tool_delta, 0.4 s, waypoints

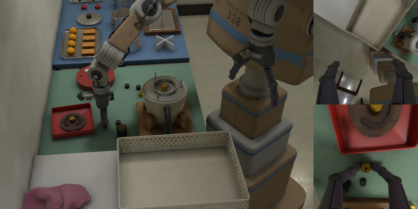R -193 1086 1178, 0 100 0, -8 0 100, 25, tips 0 -20 146, 0 21 147. L 256 722 912, 0 100 0, -63 0 78, 126, tips 0 75 146, 0 -74 147. Base. Camera 1103, 0 65 76, 100 0 0

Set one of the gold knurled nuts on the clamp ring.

R500501498500500500480t500509497i500486496 L500500500 B500500500
